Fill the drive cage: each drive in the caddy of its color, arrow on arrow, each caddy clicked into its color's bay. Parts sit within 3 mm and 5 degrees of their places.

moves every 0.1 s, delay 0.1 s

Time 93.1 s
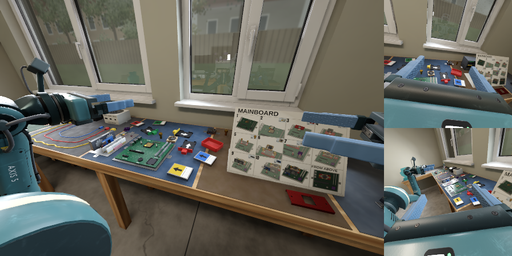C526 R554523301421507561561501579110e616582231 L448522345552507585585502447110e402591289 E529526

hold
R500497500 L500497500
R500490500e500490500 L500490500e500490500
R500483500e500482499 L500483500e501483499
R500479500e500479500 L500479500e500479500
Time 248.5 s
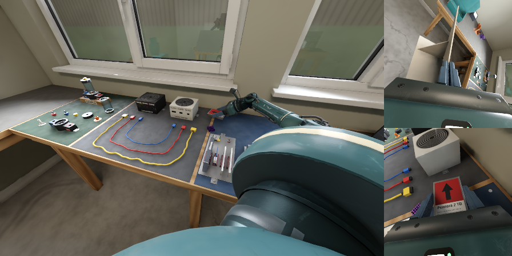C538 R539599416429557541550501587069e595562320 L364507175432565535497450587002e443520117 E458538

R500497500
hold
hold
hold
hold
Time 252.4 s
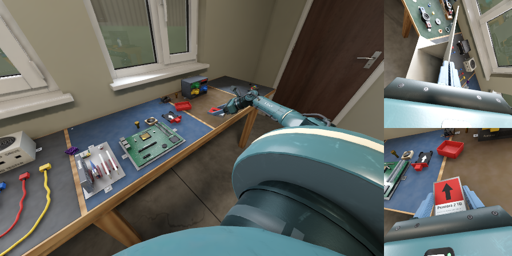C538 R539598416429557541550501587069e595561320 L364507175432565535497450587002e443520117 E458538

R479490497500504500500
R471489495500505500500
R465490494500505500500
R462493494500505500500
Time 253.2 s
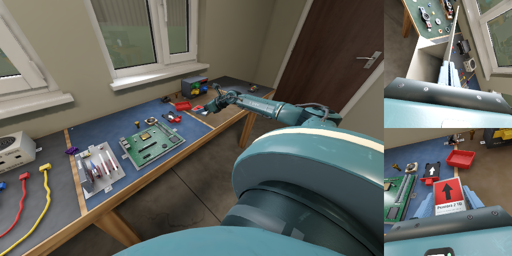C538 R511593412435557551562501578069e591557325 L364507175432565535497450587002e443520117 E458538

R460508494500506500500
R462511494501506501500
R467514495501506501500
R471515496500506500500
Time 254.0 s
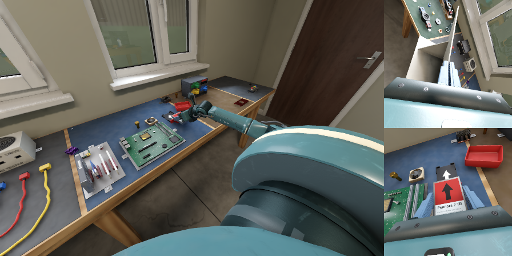C538 R485603408443557559572501569069e575575328 L364507175432565535497450587002e443520117 E458538

hold
hold
R496499504499500500500
R490499510497500499500
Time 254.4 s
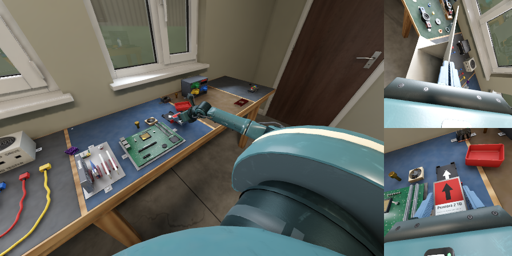C538 R484603408443557559572501569069e574575329 L364507175432565535497450587002e443520117 E458538

R482499517494501498500
R477498522492501498500
R474497525492500498500
R475498525492500498500
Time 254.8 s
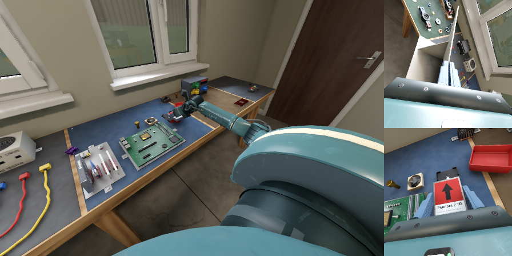C538 R475603418445565553573506568069e557575335 L364507175432565535497450587002e443520117 E458538

R478502521492501499500
R483506516493501499500
R490507510495501499500
R495506505497500499500
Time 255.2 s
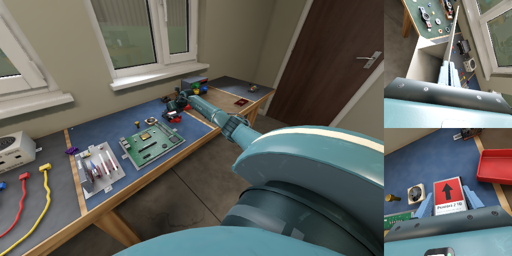C538 R468605425447571546574512566069e540571339 L364507175432565535497450587002e443520117 E458538

hold
R500500501
hold
R500500500
hold
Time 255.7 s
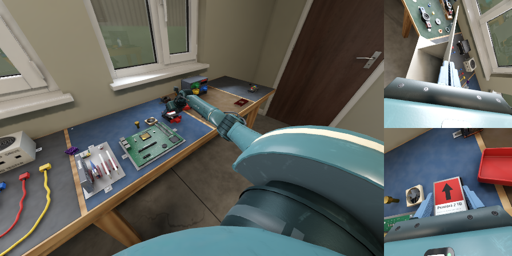C538 R467606426447572545574513566069e538570339 L364507175432565535497450587002e443520117 E458538

hold
R500500500
R500502499500501500500
R500504499
R501505500
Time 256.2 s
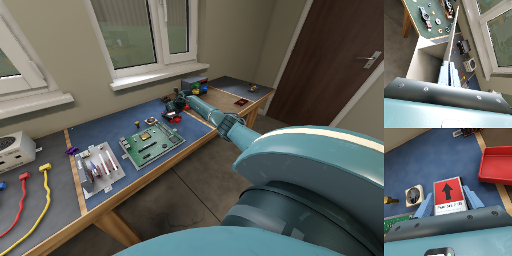C538 R467608425448572545574513566069e538571339 L364507175432565535497450587002e443520117 E458538

R500504500
R500504500
R500504500
R500500500
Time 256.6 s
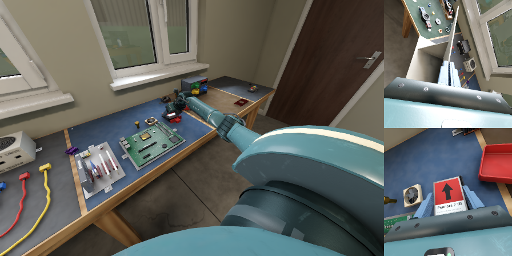C538 R467609426447571546574512566069e538571339 L364507175432565535497450587002e443520118 E458538

hold
hold
hold
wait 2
R499499501499500500500
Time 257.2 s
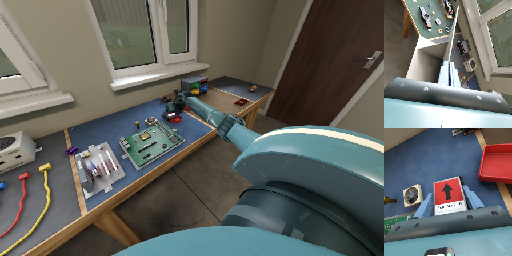C538 R467609425448572546574513566069e538571339 L364507175432565535497450587002e443520117 E458538

R497499503
R497500503502500502500
R498501502505500505500
R500502502507500507500
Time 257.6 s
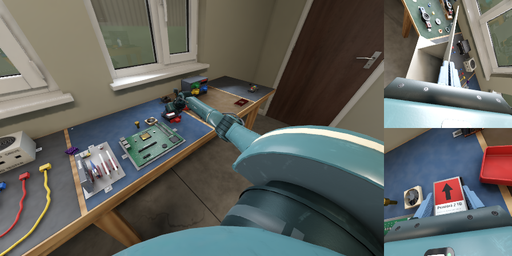C538 R466609426445569548574513566069e538572338 L364507175432565535497450587002e443520117 E458538

R500502501507500507500
R501502501507500507500
R501502501506500506500
R502501502504500504500
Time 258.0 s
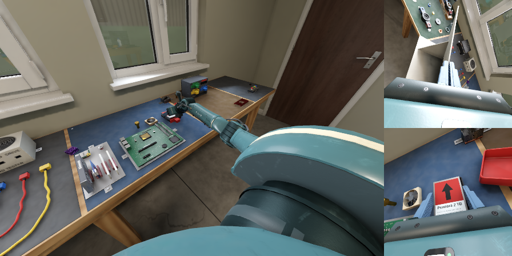C538 R466610427439558554572514568069e542577336 L364507175432565535497450587002e443520117 E458538

R503500503502500501500
R503500502502500498500
R502501501504500496500
R501501501505500495500
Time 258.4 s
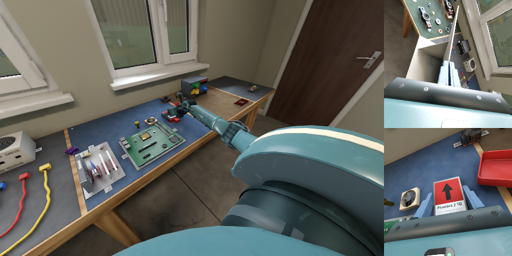C538 R467611428440557556573509568069e543577335 L364507175432565535497450587002e443520117 E458538

R500501500505500495500
R500502500504500496500
R501503500502500497500
R501502500501500499500
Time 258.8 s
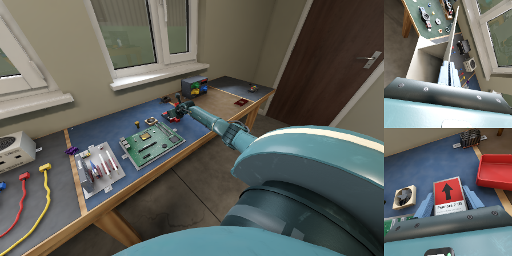C538 R467611428443557560573501568069e543578335 L364507175432565535497450587002e443520117 E458538

hold
hold
R500502500500500500511
hold
hold
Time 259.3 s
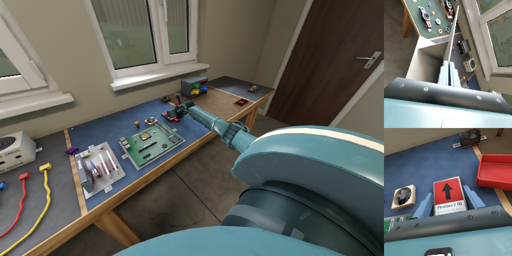C538 R467612428443557560573501568080e543578335 L364507175432565535497450587002e443520117 E458538

hold
R500498500
R500495500
R501490499
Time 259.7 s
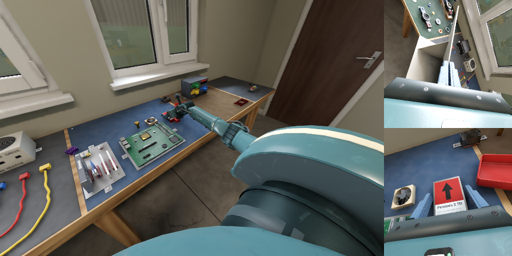C538 R467611428443557560573501568080e543578335 L364507175432565535497450587002e443520117 E458538

R503483497
R506478494500500500464
R511478489
R515481484
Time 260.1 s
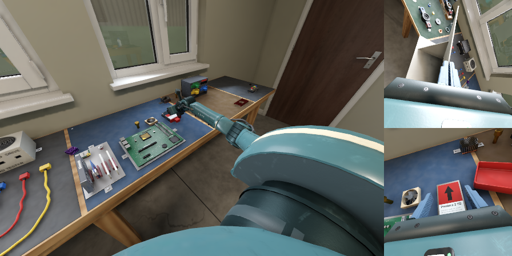C538 R470602425444557560573500568069e550576336 L364507175432565535497450587002e443520117 E458538

R518490481501500500500
R520498479
R519507480
R516512483
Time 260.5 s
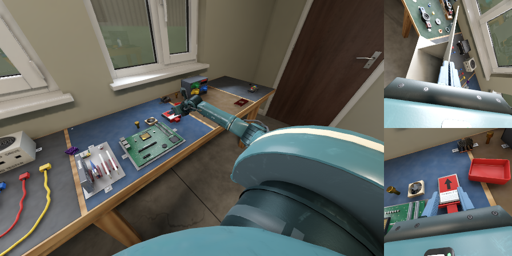C538 R478601416444556561573500568044e564577332 L364507175432565535497450587002e443520117 E458538

R511512489
R506510494
R502506497
hold
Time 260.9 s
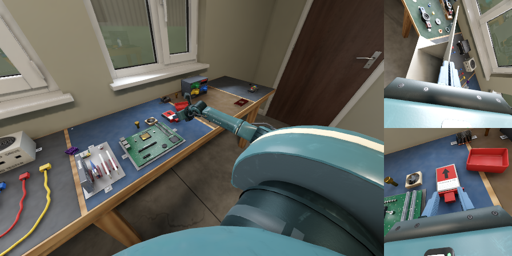C538 R481605413443556560573500568044e568577330 L364507175432565535497450587002e443520117 E458538

hold
R500503501500500500497
R499507502
R497512502
R497515503
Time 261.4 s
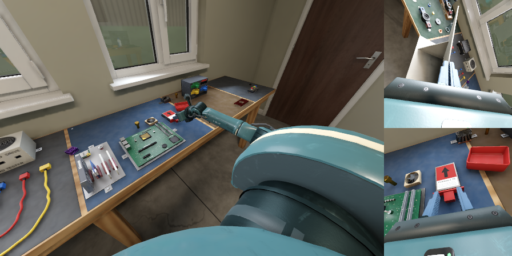C538 R481607413443556560573500568041e567579330 L364507175432565535497450587002e443520117 E458538

R498513503
R498509502
R499504501
R500501500
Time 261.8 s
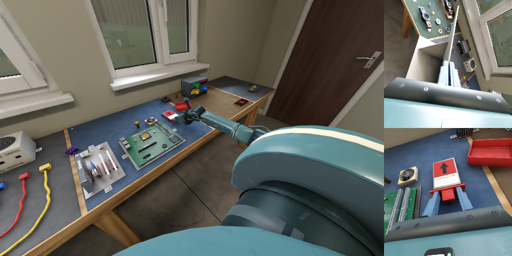C538 R480612414443556560573500569041e565580330 L364507175432565535497450587002e443520117 E458538

hold
hold
R500500500500500501460
hold
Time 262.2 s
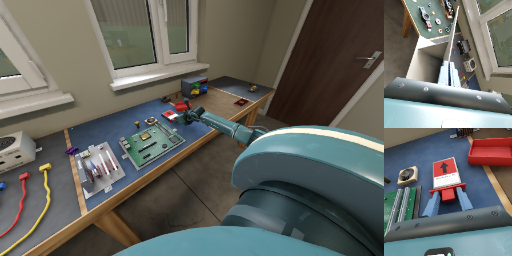C538 R479612414443556560573500569038e565580330 L364507175432565535497450587002e443520117 E458538

R501500500500500500500
hold
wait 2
R500499500
R500494500
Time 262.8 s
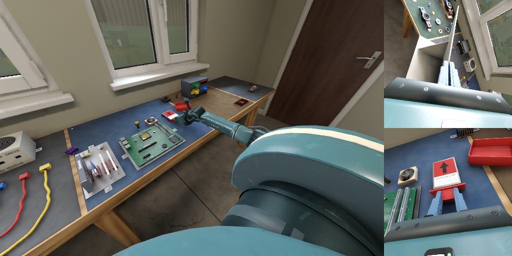C538 R480612414443556560573500569027e565580329 L364507175432565535497450587002e443520117 E458538

R500486500
R500475501
R500468500
R500472500
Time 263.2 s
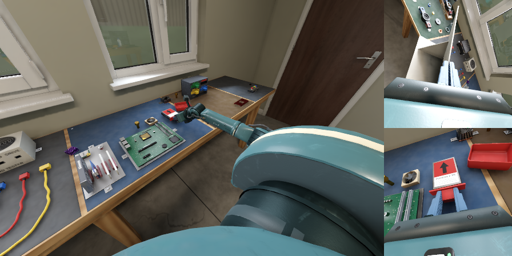C538 R480605414444557560573500568027e566577331 L364507175432565534497450587002e443520117 E458538

R500481500
R500491500
hold
R500499500501500501500
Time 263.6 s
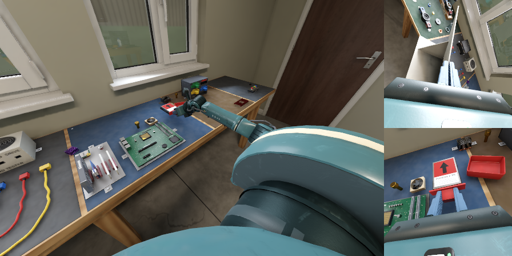C538 R480598414443556560573500568027e567576332 L364507175432565535497450587002e443520117 E458538

hold
R500499499
R496495495502499501500
R492491489502497502500
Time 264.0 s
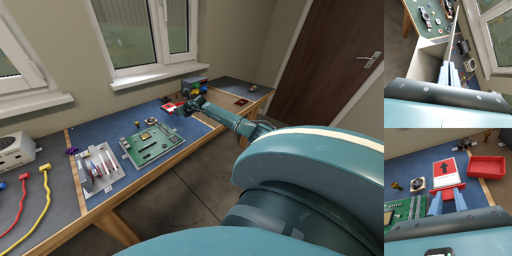C538 R479598414443556560573500569027e567576332 L364507175432565535497450587002e443520117 E458538

R484484480502494503500
R478478472503493503500
R475475468504492504500
R474475467504491505500
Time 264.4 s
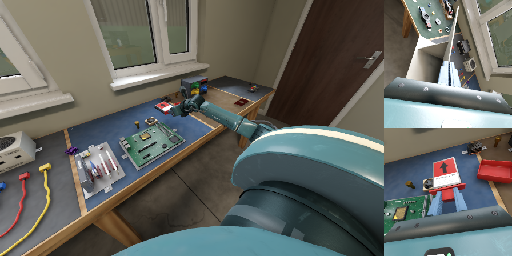C538 R471591404436552557566500575027e568576331 L364507175432565534497450587002e443520117 E458538

R474475467504491505500
R476476469503492504500
R482482477502494503500
R488489485502496503500
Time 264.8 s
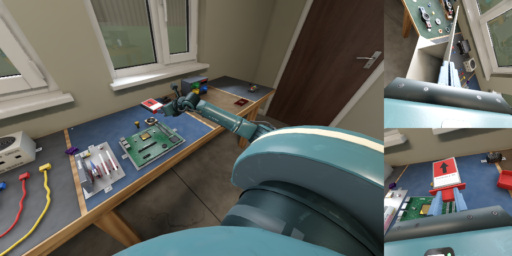C538 R461581391427545550557500582027e566576332 L364507175432565535497450587002e443520117 E458538

R494494493501498502500
hold
hold
hold
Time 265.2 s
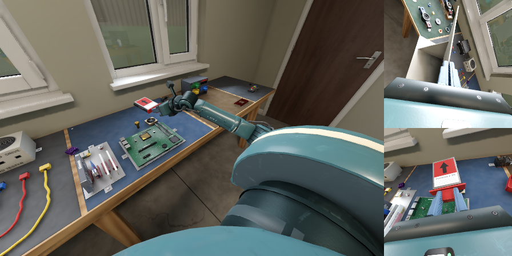C538 R458579388425544549554500584027e565577332 L364507175432565535497450587002e443520117 E458538

B501499500
B502495498
B504489496
B507483494
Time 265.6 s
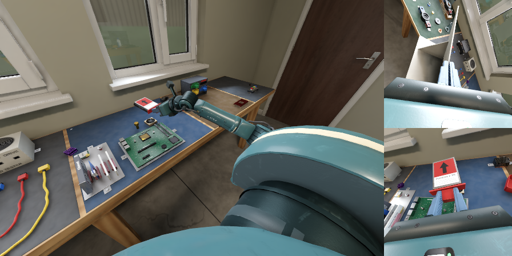C538 R458579388425544549554500584027e565577332 L364507175432565535497450587002e443520118 E458538

B509479492
B511474490
B512471489
B513468489
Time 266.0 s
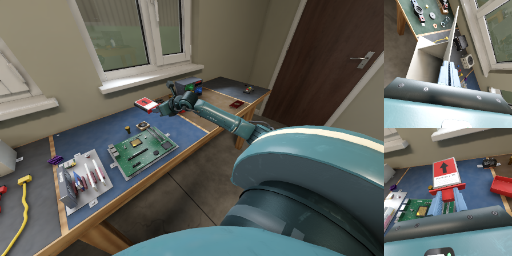C538 R458579388425544549554500584027e565577332 L364507175432565535497450587002e443520117 E458538

B514466488
B515465487
B515464487
B514465487
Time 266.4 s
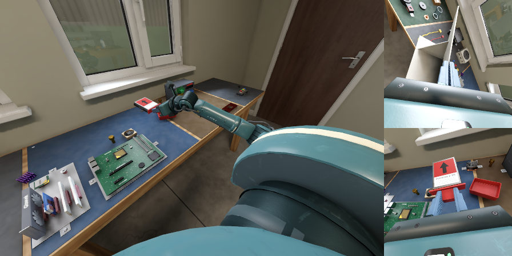C538 R458579388425544549554500584027e565577332 L364507175432565535497450587002e443520117 E458538

B513467487
B512470489
B512473490
B510477491
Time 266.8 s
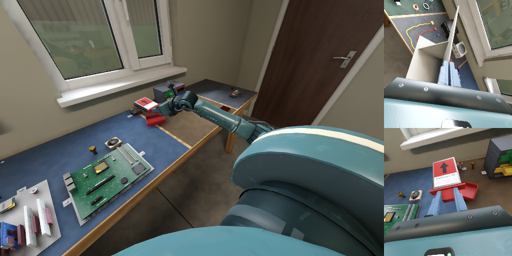C538 R458579388425544549554500584027e565577332 L364507175432565534497450587002e443520117 E458538

B508481493
B506486495
B503492497
B501497499
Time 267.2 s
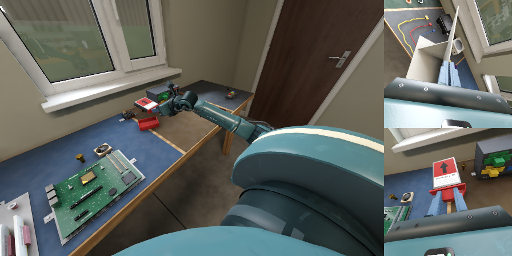C538 R458579388425544549554500584027e565577331 L364507175432565534497451587002e443520117 E458538

B502497499
B505492497
B509485494
B512479492
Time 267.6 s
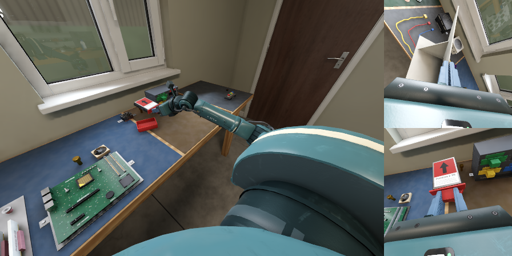C538 R458579388425544549554500584027e565577332 L364507175432565535497450587002e443520118 E458538

R501500501 B515474490
B517470488
B518468487
B520466487
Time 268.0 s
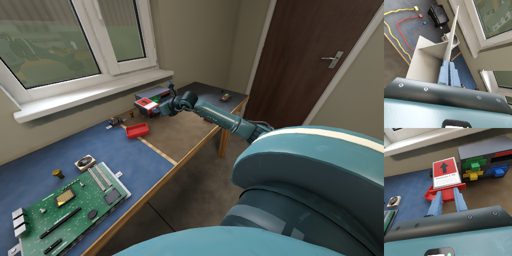C538 R458579388425544549554500584027e565577332 L364507175432565535497450587002e443520117 E458538

B521465487
B520465486
B519466486
B519467487
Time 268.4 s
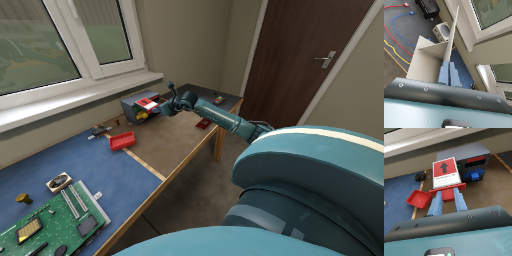C538 R458579388425544549554500584027e565577332 L364507175432565535497450587002e443520117 E458538

B517470489
B515475490
B512479492
B509484494
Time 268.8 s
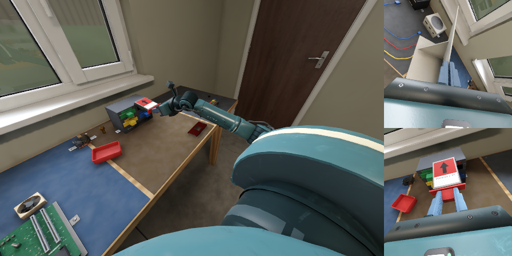C538 R458579388425544549554500584027e565577332 L364507175432565534497450587002e443520117 E458538

B506490496
B503496498
hold
hold
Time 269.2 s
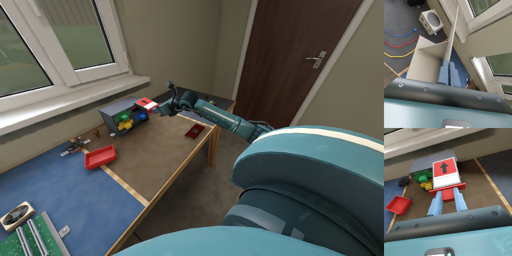C538 R458579388425544549554500584027e565577332 L364507175432565534497450587002e443520117 E458538

hold
hold
R500504499
R500509499
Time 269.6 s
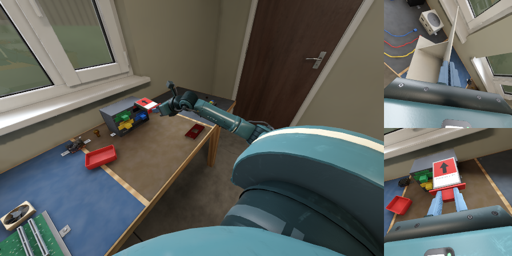C538 R458580388425544549554500584027e565577332 L364507175432565535497450587002e443520117 E458538

R500515499
R500519498
R500518498
R500511499
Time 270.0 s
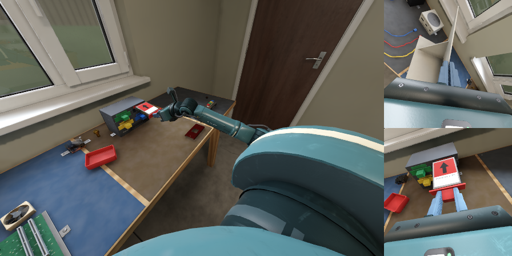C538 R458587387425544549554500584027e566580329 L364507175432565535497450587002e443520117 E458538

R500505500
hold
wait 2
R500498499500500501500
R500498500
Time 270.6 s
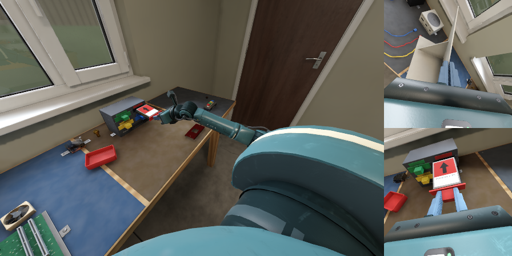C538 R458589387425544549554500584027e566580329 L364507175432565535497450587002e443520117 E458538

R500498502499499499500
R499498504498497497500
R498496507497494494500
R497496509497493493500
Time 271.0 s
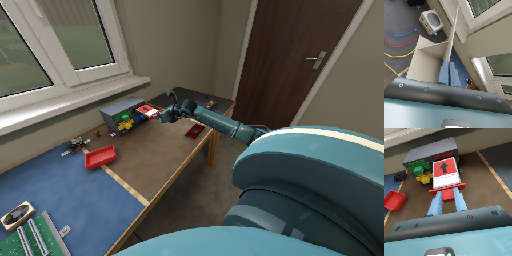C538 R458589388425548545552501586027e564577332 L364507175432565535497450587002e443520117 E458538

R498495508497494495500
R498496505498495496500
hold
hold
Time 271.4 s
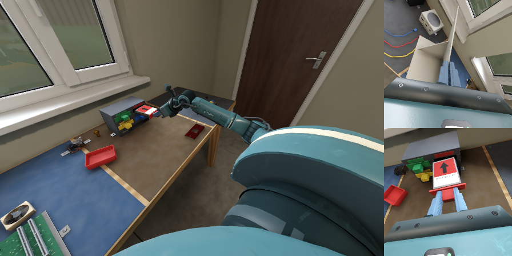C538 R457587391426557536544500590027e560574335 L364507175432565535497450587002e443520117 E458538

hold
R501499501
R500499502
R498499503
